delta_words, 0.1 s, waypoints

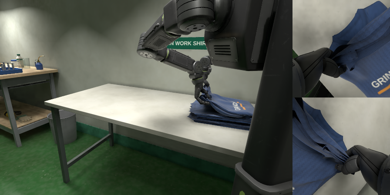R 426 276 1062, 63 77 -11, -73 63 25, 3, tips 17 34 104, 18 50 106, 4 48 105, -10 44 102, -23 45 92. L 353 277 850, 79 55 -28, 52 -84 -18, 3, tips 13 -34 103, 18 -51 105, 3 -50 105, -10 -47 103, -24 -47 92. Base. Camera 408, 0 30 96, 100 -1 0

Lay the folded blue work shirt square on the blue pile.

R left 20 down 30 away 5 tipnear 1 tipright 4 close 3t498518492i499488496m500496498r499501500l500500500 L left 20 down 30 away 5 tipaway 1 tipleft 2 close 3t502484493i500511496m501504498r500501500l500499500 B500500500
